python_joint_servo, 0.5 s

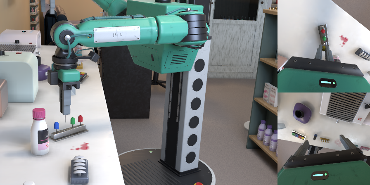R joints 147 59 -123 110 -58 98 -134, 471 -333 1060, 0 0 -100, 0 -100 0, 110. L joints 104 49 -108 65 101 -86 10, 707 466 859, 0 0 -100, 8 100 0, 12. Torso joints 466. Base. Camera 1091 1422 1218, -53 -80 -28, -84 54 5
right.servo_j([2.567, 1.023, -2.138, 1.925, -1.020, 1.712, -2.345])
right.gripper.move(0.110)
left.servo_j([1.814, 0.856, -1.892, 1.142, 1.770, -1.508, 0.175])
left.gripper.move(0.012)
torso.move(0.466)
base.move(0.000, 0.000, 0.000)

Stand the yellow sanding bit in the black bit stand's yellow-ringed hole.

right.servo_j([2.568, 1.022, -2.138, 1.924, -1.020, 1.712, -2.345])
left.servo_j([1.918, 0.884, -1.887, 1.363, 1.795, -1.574, 0.009])
left.gripper.move(0.007)
